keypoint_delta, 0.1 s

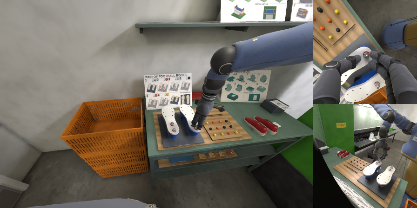R 240 466 395, 0 100 0, -57 0 -82, 20, tips 0 -22 176, 15 21 178, -15 21 178. Base. Camera 638, 0 64 77, 100 0 0

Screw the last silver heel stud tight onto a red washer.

R499499500484501507515501494t500500500i500500500m500500500 B500500500
